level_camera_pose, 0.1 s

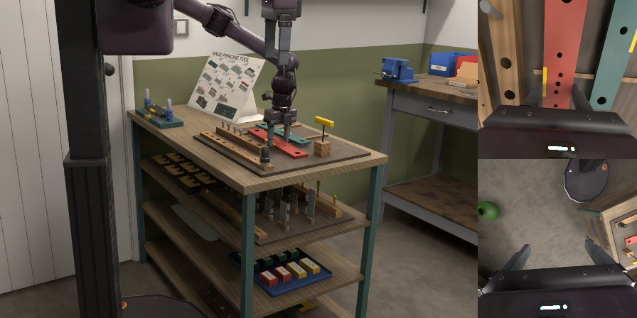R 79 125 1029, 0 100 0, -16 0 99, 110. L 145 505 1658, -5 100 5, 86 1 51, 56. Base. Camera 1361, 0 33 95, 100 -1 0
R520531507500600500484500599110 L536626664495600505586501551056 B500500500

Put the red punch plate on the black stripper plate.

L536620665495600505586501551046
